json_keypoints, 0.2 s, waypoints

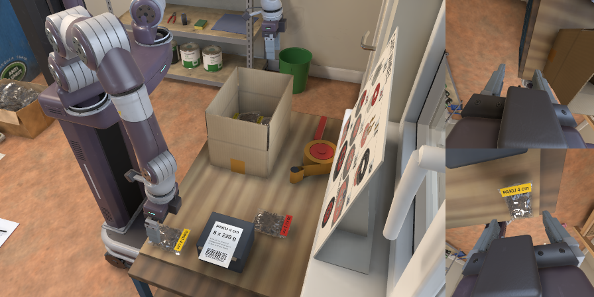R 354 -363 106, -13 1 -99, 2 -100 -1, 93. L 445 339 232, 7 0 -100, 0 -100 0, 60. Base. Camera 743 -815 896, -30 66 -69, 93 36 -6
{"right": {"points": [369.5, -364.5, 224.8, 352.2, -307.0, 106.6, 354.9, -419.8, 105.2]}, "left": {"points": [436.6, 338.8, 351.5, 444.8, 299.0, 231.8, 444.8, 378.6, 231.7]}, "base": [0.0, 0.0, 0.000]}

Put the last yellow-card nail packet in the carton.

{"right": {"points": [364.9, -365.9, 154.0, 347.6, -308.5, 35.7, 350.3, -421.3, 34.4]}, "left": {"points": [436.2, 338.5, 351.3, 444.8, 299.7, 231.3, 444.6, 379.2, 231.9]}, "base": [-0.1, 0.0, 0.000]}
